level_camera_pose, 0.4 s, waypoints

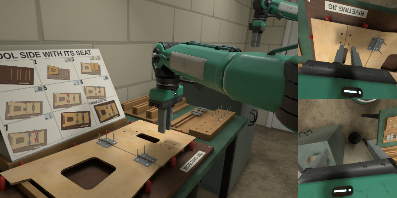R 580 18 1205, 0 100 0, -59 0 -81, 110. L 56 253 590, -1 100 0, -59 -1 -80, 20. Base. Camera 338, 1 27 96, 100 -4 0
R645504551500600500441500419110 L514563397499600500441499420020 B500500500

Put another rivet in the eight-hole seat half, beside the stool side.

R645505551 L540565424500600500441500420020
